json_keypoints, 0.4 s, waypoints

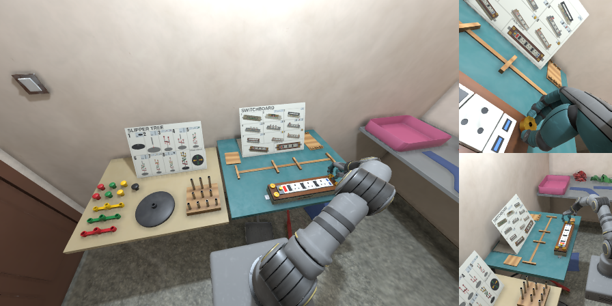R 406 -457 68, -1 0 -100, 98 -21 -1, 17, tips 12 24 104, 20 54 105, 5 53 105. Base. Head -10 44. Camera 20 143 695, 71 -12 -69, -17 -98 0
{"arm": {"points": [407.4, -456.9, 187.8, 388.4, -452.6, 68.0, 424.3, -460.4, 67.7], "thumb": [11.7, 24.4, 104.2], "index": [19.6, 54.5, 104.7], "middle": [4.8, 53.0, 104.7]}, "base": [0.0, 0.0, 0.000], "head": [-0.173, 0.766]}

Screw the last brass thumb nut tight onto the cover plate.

{"arm": {"points": [406.4, -455.7, 184.9, 401.0, -445.0, 65.1, 408.8, -464.6, 64.8], "thumb": [13.9, 37.5, 100.3], "index": [18.8, 49.0, 103.4], "middle": [4.7, 48.1, 102.7]}, "base": [0.0, 0.2, 0.000]}
